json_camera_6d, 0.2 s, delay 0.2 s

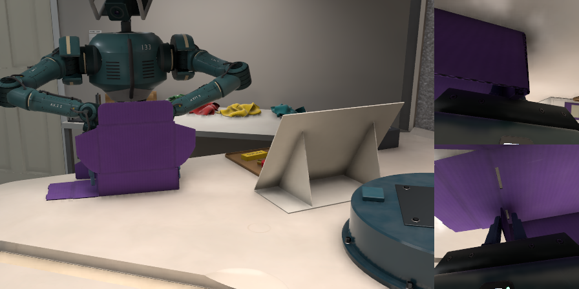R -360 111 1517, 10 99 -3, 96 -9 27, 22. L -137 99 1598, 16 96 -25, 97 -10 24, 14. Base. Camera 542, -1 -96 -27
{"right": {"position": [-0.360, 0.111, 1.517], "rotation": [-0.263, 0.059, 0.963, 0.959, -0.091, 0.268], "gripper": 0.022}, "left": {"position": [-0.137, 0.099, 1.598], "rotation": [-0.200, 0.277, 0.940, 0.967, -0.100, 0.235], "gripper": 0.014}, "base": [0.000, 0.000, 0.000]}

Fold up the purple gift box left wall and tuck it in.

{"right": {"position": [-0.372, 0.045, 1.521], "rotation": [-0.291, 0.054, 0.955, 0.951, -0.089, 0.295], "gripper": 0.000}, "left": {"position": [-0.137, 0.114, 1.602], "rotation": [-0.199, 0.287, 0.937, 0.963, -0.120, 0.242], "gripper": 0.014}, "base": [0.000, 0.000, 0.000]}
